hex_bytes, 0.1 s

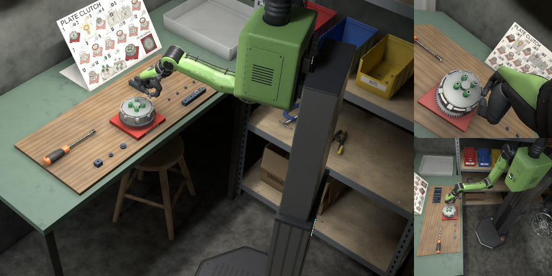R -159 1346 1638, 3 100 -5, -80 5 59, 0, tips 17 35 106, 19 55 108, 6 45 63, -10 42 56. Base. Camera 2317, 3 69 73, 100 -4 0

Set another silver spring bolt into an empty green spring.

8C388E7C180780277CFFF800800800800800800800800800800800800800800800
